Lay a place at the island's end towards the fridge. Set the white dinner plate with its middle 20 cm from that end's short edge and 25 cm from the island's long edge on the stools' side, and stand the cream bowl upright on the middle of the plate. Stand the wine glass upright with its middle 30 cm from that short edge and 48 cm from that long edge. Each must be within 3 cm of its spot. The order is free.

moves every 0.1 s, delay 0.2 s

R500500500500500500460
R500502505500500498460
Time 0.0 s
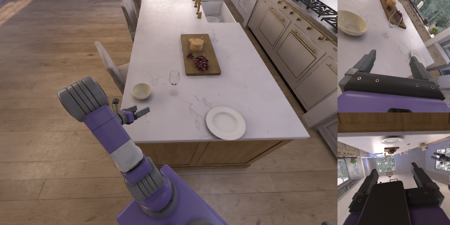C556 R625663239480535591403509476094e594581191 L462668373559541569579456458094e444574312

R501506514500500495460
R502510526501499491500
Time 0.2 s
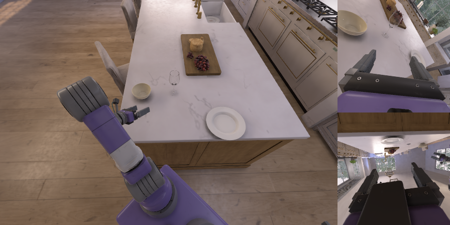C556 R625663239480535591403509476094e594581191 L462668373559541569579456458094e444574312

R503515537502499487500
R502518544502499484460
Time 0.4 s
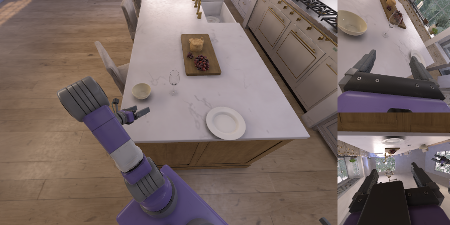C556 R625664243482536592404514475089e594581191 L462668373559541569579456458094e444574313

R501520547501499483471
R499520548501499482500
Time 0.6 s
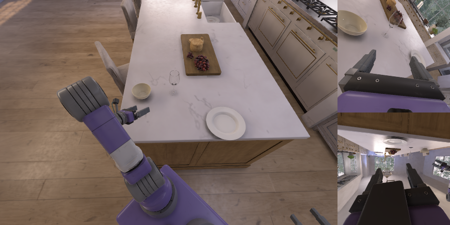C556 R626668252485536592406525475060e596582193 L462668373559541569579456458094e444574312

R496520547502499482500
R494520546502499482500
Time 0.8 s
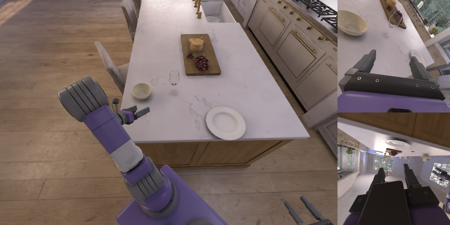C556 R626672263488537592411537474054e599584195 L462668373559541569579456458094e444574312

R492520546502499481500
R490520545502499481500
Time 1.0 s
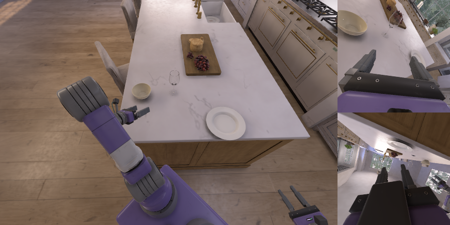C556 R625677273492536593417549474038e602587198 L462668373559541569579456458094e444574312

R488520544502499481500
R485520543501499482500
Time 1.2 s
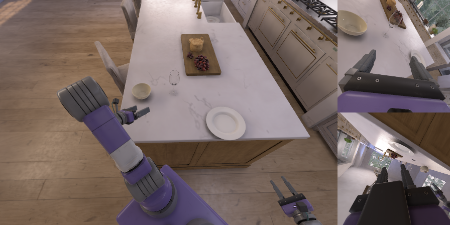C556 R623681283497536593425561474038e606591201 L462668373559541569579456458094e444574312

R483520543501499482500
R481520542502499481500
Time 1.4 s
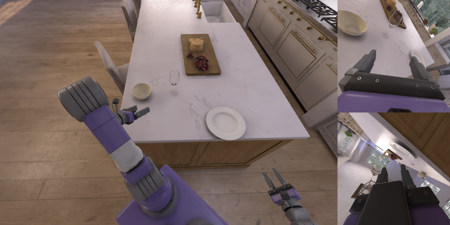C556 R620686293500534594435571474038e610597205 L462668373559541569579456458094e444574312

R479520541502499481500
R476520539502499481500
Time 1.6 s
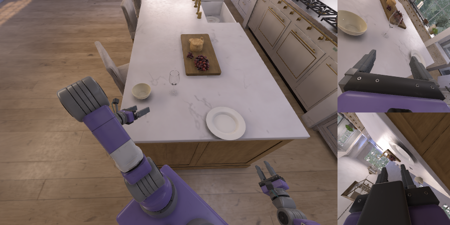C556 R616690302504533594445580474038e614602210 L462668373559541569579456458094e444574312

R474520539502499481500
R472519538502499482500
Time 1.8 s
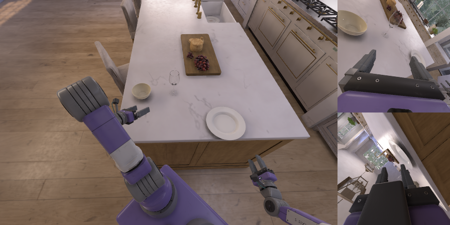C556 R611694311507531595457587475038e617609219 L462668373559541569579456458094e444574312

R470519537502499482500
R471517532501499484500
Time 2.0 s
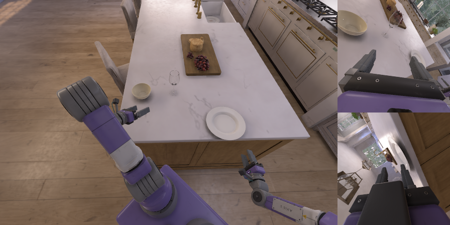C556 R607698317510529595467591476038e618615229 L462668373559541569579457458094e444574312

R475514526501499486500e491526533
R481510519501500490500e492520524
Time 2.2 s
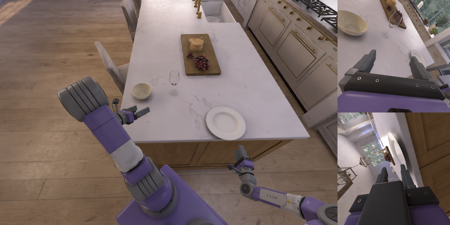C556 R599703327513525596483596477038e616622240 L462668373559541569579456458094e444574312

R487507512501500494500
R493504507500500496500
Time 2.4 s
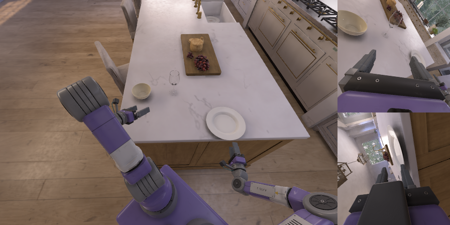C556 R595705331514523596490597478038e615627247 L462668372559541569579456458094e444574312

hold
R500500501500500500500
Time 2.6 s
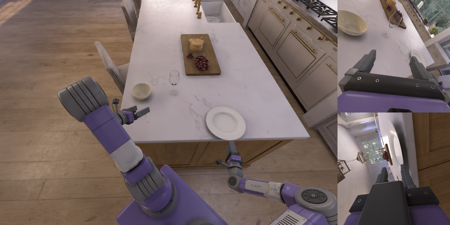C556 R591707335516522596496598479038e613631252 L462668373559541569579456458094e444574312

hold
hold
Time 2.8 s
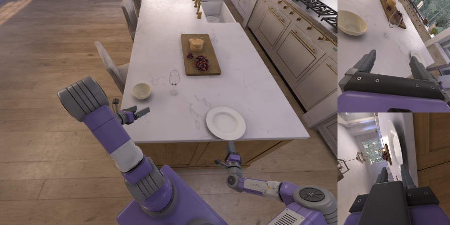C556 R591707335516522596497598478038e612631253 L462669373559541569579456458094e444574313

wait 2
R501505506
R502512512
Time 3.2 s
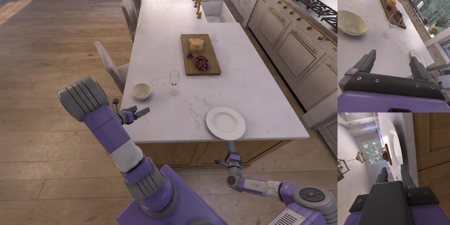C556 R591707335516522596497598479038e612631253 L462669373559541569579456458094e444574313

R502517518
R503518522
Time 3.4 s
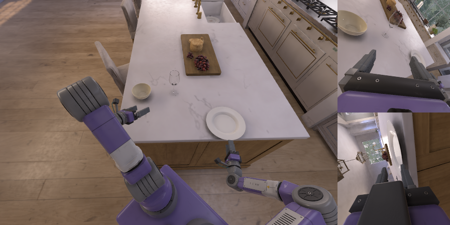C556 R591709337516522596497598479038e612632253 L462668373559541569579456458094e444574313

R503512522
R503506520
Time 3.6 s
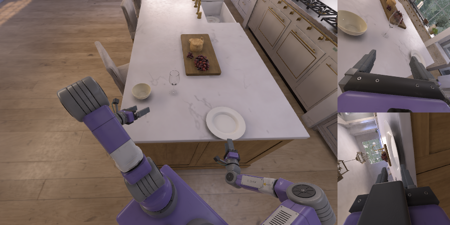C556 R592713341516522596497598479038e611635256 L462668373559541569579456458094e444574313

R503502520
R503501520
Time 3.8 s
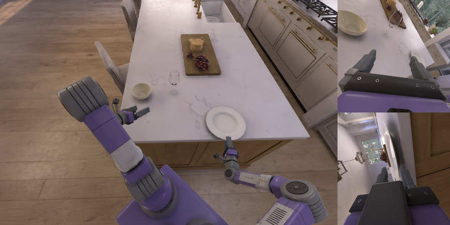C556 R593715345516522596497598479038e609638258 L462669372559541569579456458094e444574312

R503500517
R501500513
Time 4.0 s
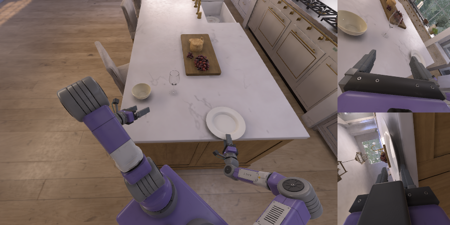C556 R593715351516522596497598479038e608639261 L462668373559541569579456458094e444574313

hold
R500499502
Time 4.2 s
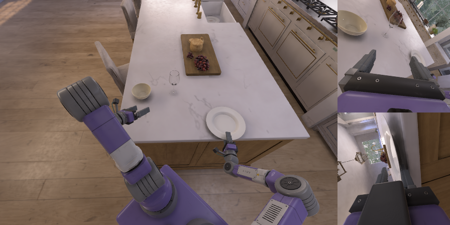C556 R594715353516522596497598479038e607640262 L462669372559541569579456458094e444574312

hold
R501499501501500500461
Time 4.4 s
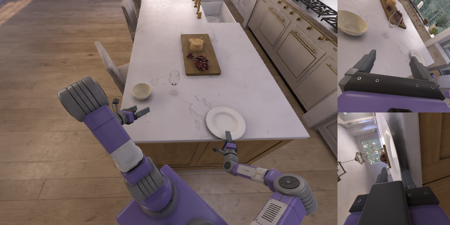C556 R594715355516522596496598478038e606640263 L462668373559541569579456458094e444574313

hold
hold
hold
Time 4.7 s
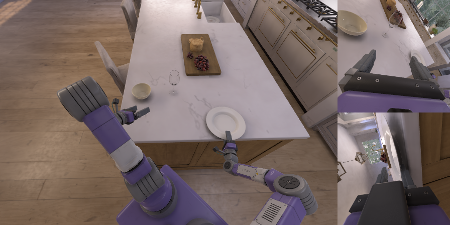C556 R594715355516522596496598479039e606640263 L462668373559541569579456458094e444574313

hold
hold
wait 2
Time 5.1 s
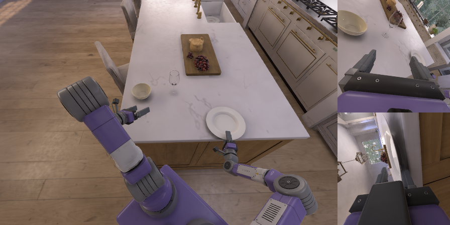C556 R594715355516521596496598479039e606640263 L462668373559541569579456458094e444574313

hold
hold
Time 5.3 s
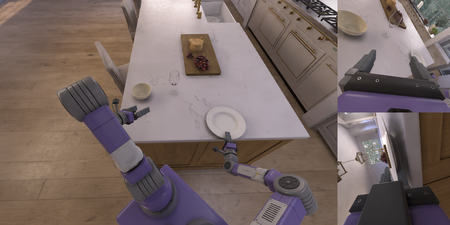C556 R594715355516521596496598479015e606640263 L462668373559541569579456458094e444574313

R500492500
R500483500504500499500
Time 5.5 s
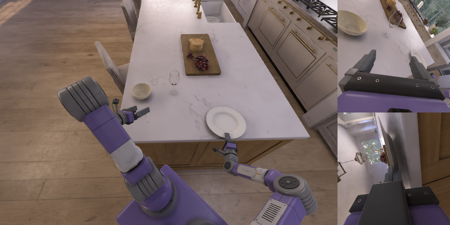C556 R594716355516522596496597478005e606640263 L462669372559541569579456458094e444574312

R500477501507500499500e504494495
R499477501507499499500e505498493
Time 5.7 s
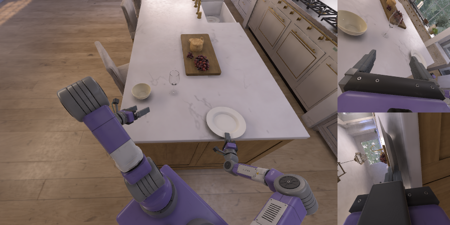C556 R594715355516523596496597477005e606639263 L462669372559541569579456458094e444574312

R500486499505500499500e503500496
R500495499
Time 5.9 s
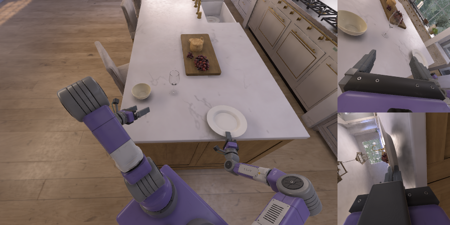C556 R594710355516520597497598481007e607637262 L462668372559541569579456458094e444574312

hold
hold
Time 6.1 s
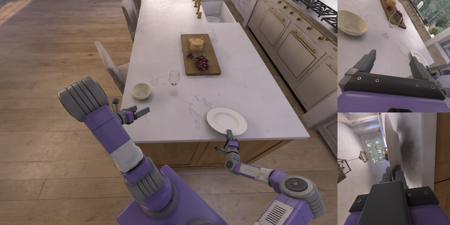C556 R594707356516517597497599483016e608636261 L462668373559541569579456458094e444574313

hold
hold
